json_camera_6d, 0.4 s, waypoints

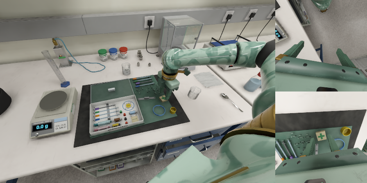R 142 14 607, 1 69 73, 40 66 -63, 43. L -462 234 153, 1 68 73, -38 68 -63, 110. Base. Camera 509, 0 -68 -73
{"right": {"position": [0.142, 0.014, 0.607], "rotation": [0.917, -0.297, 0.267, 0.399, 0.663, -0.633], "gripper": 0.043}, "left": {"position": [-0.462, 0.234, 0.153], "rotation": [0.924, 0.276, -0.264, -0.382, 0.677, -0.629], "gripper": 0.110}, "base": [0.000, 0.000, 0.000]}

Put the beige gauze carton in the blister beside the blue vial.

{"right": {"position": [0.141, 0.032, 0.625], "rotation": [0.920, -0.288, 0.265, 0.391, 0.673, -0.628], "gripper": 0.043}, "left": {"position": [-0.462, 0.234, 0.153], "rotation": [0.924, 0.276, -0.264, -0.382, 0.677, -0.629], "gripper": 0.110}, "base": [0.000, 0.000, 0.000]}
